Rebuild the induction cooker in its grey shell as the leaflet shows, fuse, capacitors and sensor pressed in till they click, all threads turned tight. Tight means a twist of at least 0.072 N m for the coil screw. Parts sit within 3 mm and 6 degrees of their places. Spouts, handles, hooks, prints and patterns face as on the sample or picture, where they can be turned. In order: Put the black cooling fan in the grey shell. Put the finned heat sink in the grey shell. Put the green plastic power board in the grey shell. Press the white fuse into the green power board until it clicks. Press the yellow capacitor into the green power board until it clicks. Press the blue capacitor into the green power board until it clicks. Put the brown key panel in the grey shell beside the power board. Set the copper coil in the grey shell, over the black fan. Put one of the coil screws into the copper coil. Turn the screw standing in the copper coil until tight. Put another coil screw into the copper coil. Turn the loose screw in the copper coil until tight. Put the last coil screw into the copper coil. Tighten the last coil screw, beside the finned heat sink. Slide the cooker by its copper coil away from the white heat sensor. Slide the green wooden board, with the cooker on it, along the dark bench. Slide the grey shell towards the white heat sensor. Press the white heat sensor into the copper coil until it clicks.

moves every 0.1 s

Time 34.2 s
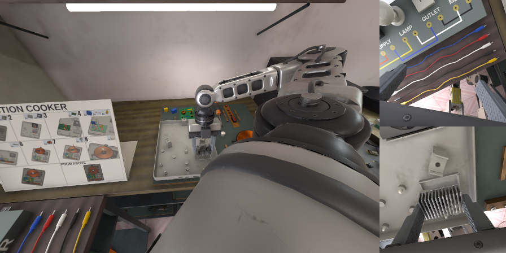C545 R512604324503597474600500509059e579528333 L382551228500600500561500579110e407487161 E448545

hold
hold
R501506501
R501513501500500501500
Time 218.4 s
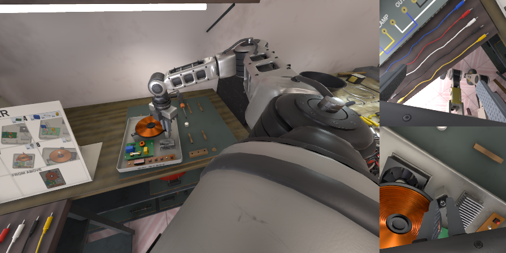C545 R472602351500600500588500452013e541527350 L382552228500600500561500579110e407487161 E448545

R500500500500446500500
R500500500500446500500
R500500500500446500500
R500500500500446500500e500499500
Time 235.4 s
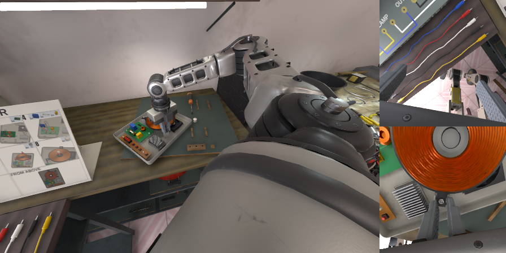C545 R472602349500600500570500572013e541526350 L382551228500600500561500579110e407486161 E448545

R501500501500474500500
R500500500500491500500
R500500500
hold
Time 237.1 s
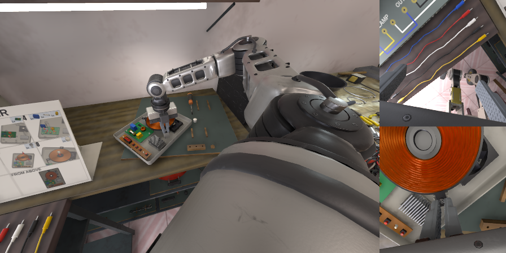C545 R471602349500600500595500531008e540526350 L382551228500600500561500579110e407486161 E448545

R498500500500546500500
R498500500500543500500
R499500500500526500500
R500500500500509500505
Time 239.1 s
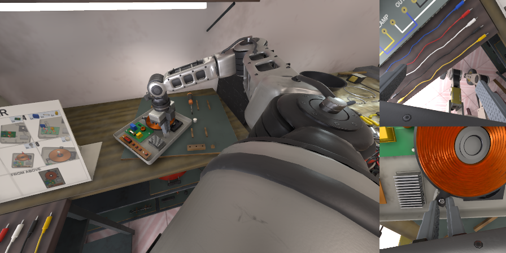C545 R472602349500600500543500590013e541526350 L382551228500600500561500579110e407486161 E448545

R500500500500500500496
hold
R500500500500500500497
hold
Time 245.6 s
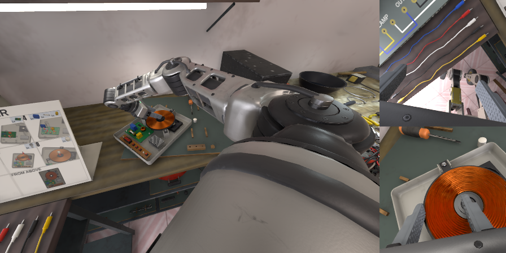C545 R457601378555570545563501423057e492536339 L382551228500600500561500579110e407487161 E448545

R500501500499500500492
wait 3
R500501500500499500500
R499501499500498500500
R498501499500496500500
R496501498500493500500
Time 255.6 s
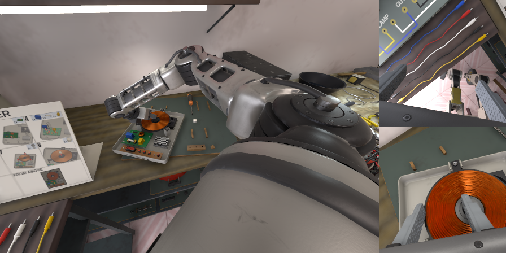C545 R447601375519573566597497475058e501530344 L382552228500600500561500579110e407487161 E448545

R493498512504480503500
R493498512504479502500
R493498513504479502500
R499503505501489500492
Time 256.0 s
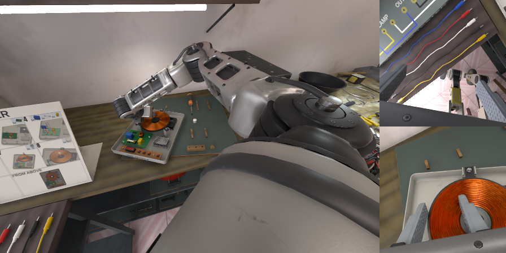C545 R445601377502571570600500497050e506529346 L382552228500600500561500579110e407487160 E448545

R500500500500500500500
R501500499500504500492
R500501500500502500500
R500500500500500500492
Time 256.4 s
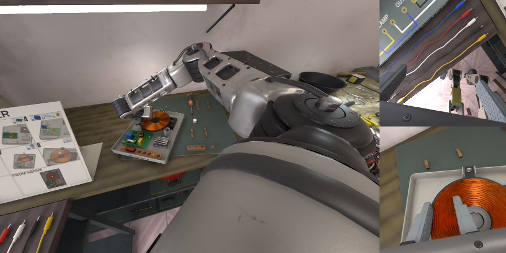C545 R445601377504571570600499495025e506529346 L382552228500600500561500579110e407487161 E448545

hold
R500500500500500500492
hold
R500500500500500500493
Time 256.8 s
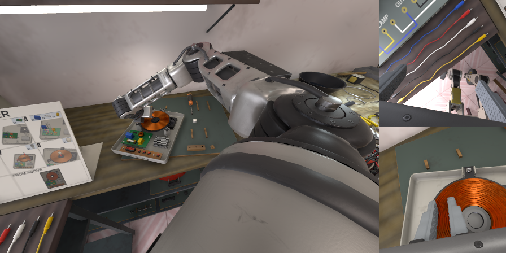C545 R445601377504571570600499495017e506529346 L382552228500600500561500579110e407487161 E448545

hold
R500500500500500500496
hold
R500498500500500500523
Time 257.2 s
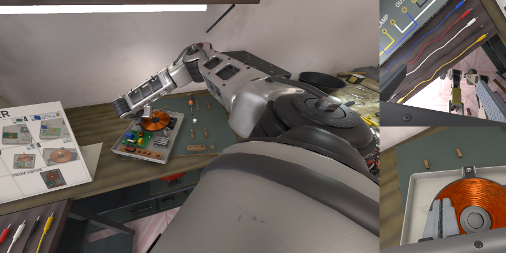C545 R445601377504571570600499495003e506529346 L382552228500600500561500579110e407487161 E448545

R500490500
R502483505499500500500
R509486521494498500500
R517493537490496501497
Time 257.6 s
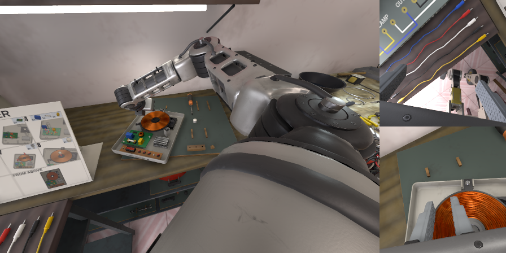C545 R448595384503575566600499497024e511526348 L382552228500600500561500579110e407487161 E448545

R522498547487495501500
R523501550486495500500
R523503551486494500500
R522507548487494500500e504507502
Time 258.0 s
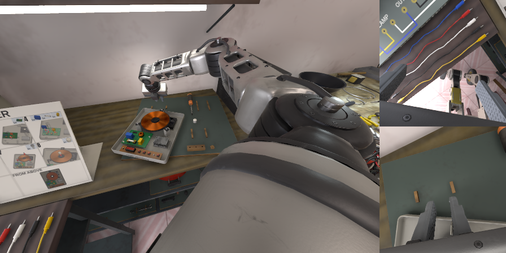C545 R458596405498587549600500505023e521527350 L382552228500600500561500579110e407487161 E448545

R517519536491496500500e494512499
R510528521495497500500e490516498
R504526509
R500517502
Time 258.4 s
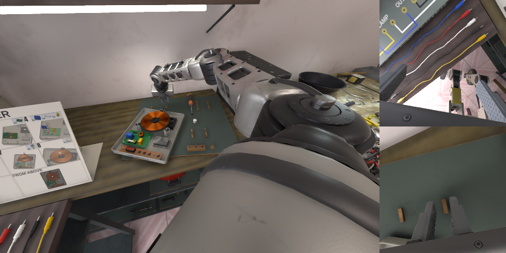C545 R461607414496591542600500508023e518533349 L382552228500600500561500579110e407487161 E448545

R499509499500500500500
hold
hold
R500501499
R501508498
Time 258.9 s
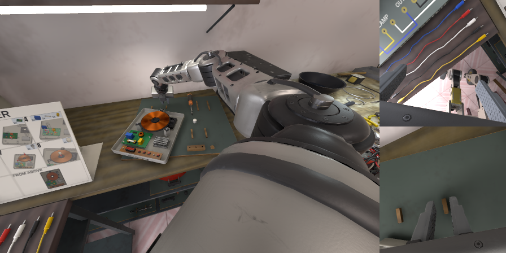C545 R461608414496591542600500508023e517534349 L382552228500600500561500579110e407487161 E448545

R501516497
R500518498
R500514499
R500508499
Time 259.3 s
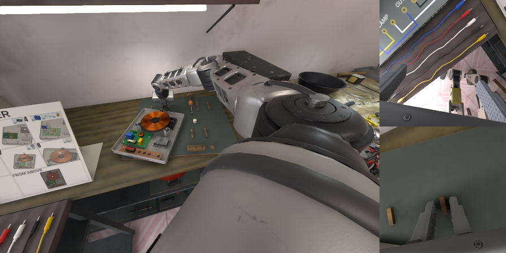C545 R462615412496591542600500508023e516538348 L382552228500600500561500579110e407487161 E448545

hold
R500500501
R500500501500500499492
R500500500
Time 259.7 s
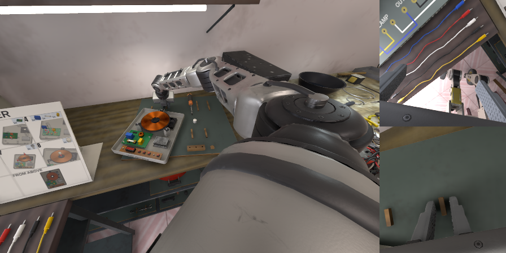C545 R461615413497591542600500508015e516538348 L382552228500600500561500579110e407487161 E448545

R500500499500500500494
hold
R500500500500500500497
hold
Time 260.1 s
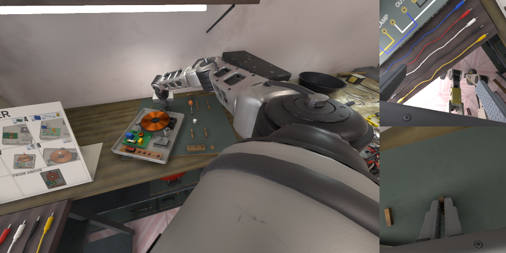C545 R461615413497591542600500508008e516538348 L382552228500600500561500579110e407487161 E448545

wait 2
R499500499500499500500
R498500497
R496500495500498500500
R493500491500497500500
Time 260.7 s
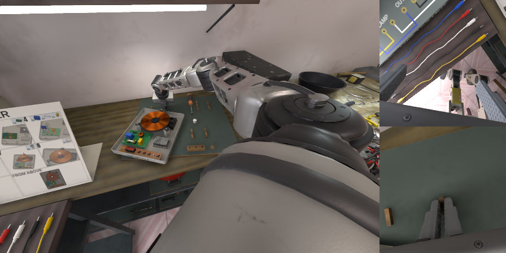C545 R461615412497591542600500508008e516538348 L382552227500600500561500579110e407487160 E448545

R490500487500496500500
R487500483500494500500
R483500478499493500500
R483500476499493500500
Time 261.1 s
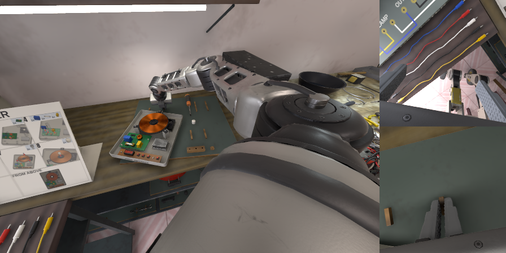C545 R459615409495590543599500512008e516537348 L382552227500600500561500579110e407487160 E448545

R485500479499493500500e499495501
R486500479499493500500e499495501
R485500476499492500500e500496501
R485500476499492500500
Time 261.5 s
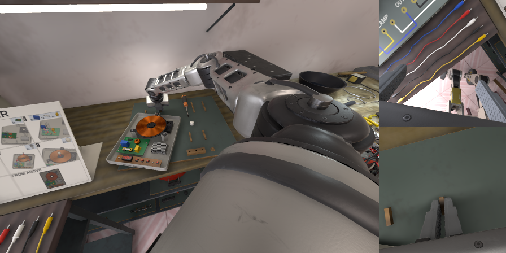C545 R455615403493590542598499518008e516535348 L382552227500600500561500579110e407487160 E448545

R488500479499493500500
R489500480499493500500
R489500480499493500500
R491500481499493500500
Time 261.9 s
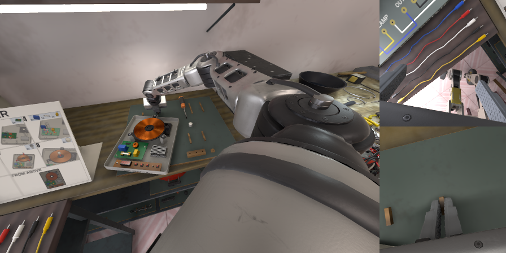C545 R451615398491590542597499523008e516535348 L382552227500600500561500579110e407487160 E448545

R492500484
R494500487
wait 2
R498500494499498500500
R499500498500499500507
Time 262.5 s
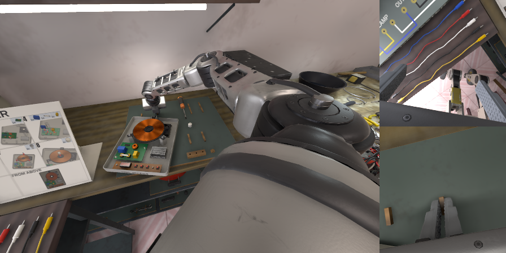C545 R450615397490590542597500524008e516535348 L382552227500600500561500579110e407487160 E448545

R500500499500500500500
hold
hold
R500498500
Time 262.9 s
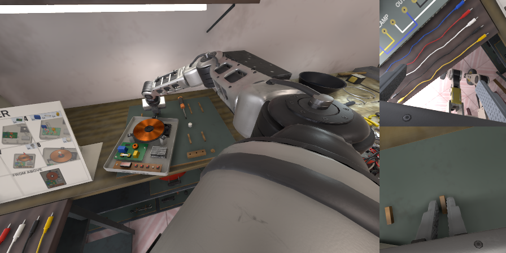C545 R450615397490590542597500524015e516535349 L382552228500600500561500579110e407487161 E448545

R500490500
R500479500
R500463498500499500500
R500454490499496499500e515475503 Le500499500
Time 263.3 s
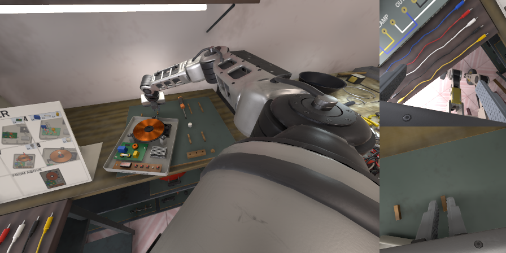C545 R450606397490590542597499525015e519530350 L382552228500600500561500579110e407487161 E448545

R502465470496488499500
R504483449493481498500
R506495439492477496500
R506499436492475495500
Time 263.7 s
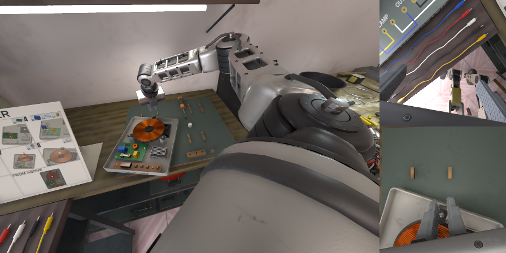C545 R452596378484594531588499548015e530524350 L382552228500600500561500579110e407487161 E448545

R506501435492475495500
R507502434492475494500e508496500
R508502434493475493500e500495500 Le500500500
R508502435493475493500e495496500
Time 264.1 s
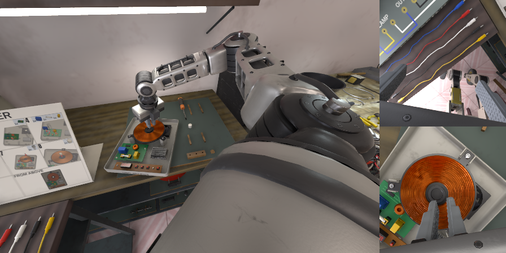C545 R455596349483597515564499577015e533523350 L382553228500600500561500579110e407487161 E448545

R508502435494475492500e489498500
R508501435495475492500e482496500
R509501436496476491500
R509501439497476492500
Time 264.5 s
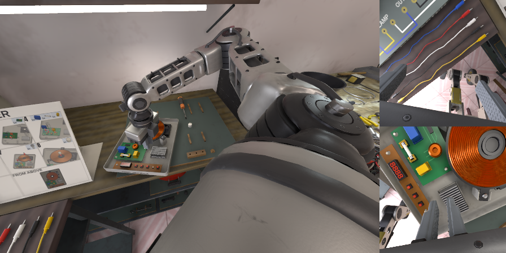C545 R459596321492600503530499595015e526521350 L382552228500600500561500579110e407487161 E448545

R508510449497480493500
R506518462498485494500
R503520479499492497500
R501517493
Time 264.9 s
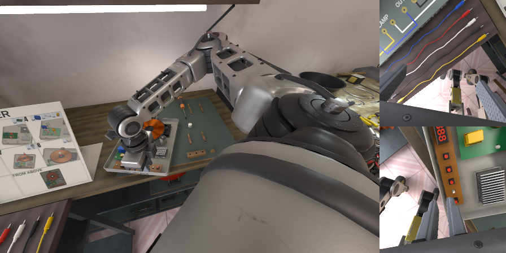C545 R462602304500600500507500600015e514524348 L382552228500600500561500579110e407487161 E448545

R500510499
R500503500500500500500
hold
hold
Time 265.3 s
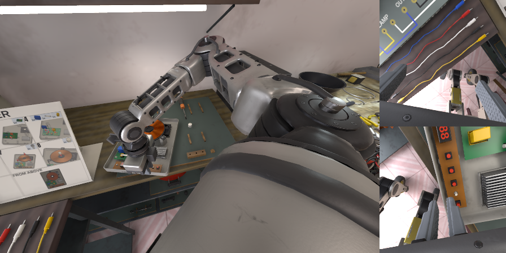C545 R462605304500600500507500600015e513525348 L382552228500600500561500579110e407487161 E448545

R500506501
R500512501
R500513500
R500511500e497502499
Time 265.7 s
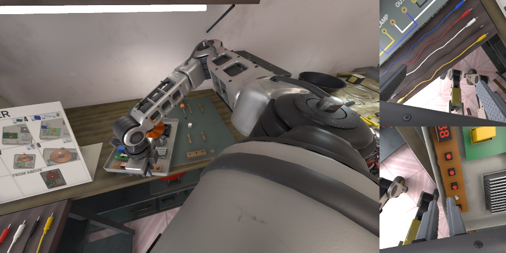C545 R462609304500600500507500600015e512528348 L382552228500600500561500579110e407487161 E448545

R500509500
R500507500
hold
hold
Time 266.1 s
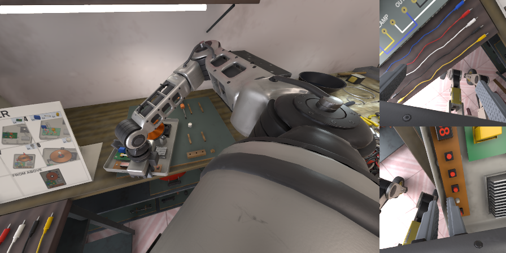C545 R462612304500600500507500600015e511528348 L382552228500600500561500579110e407487161 E448545

R500500500500500500496
hold
R500500500500500500497
hold
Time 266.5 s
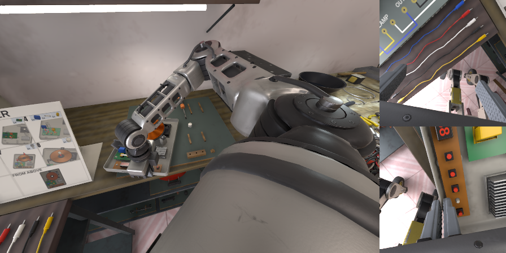C545 R462612304500600500507500600005e512528348 L382552228500600500561500579110e407487161 E448545

R500500500500500500497
hold
hold
hold
hold
R500500500500500500505
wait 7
R500498500
R500496500
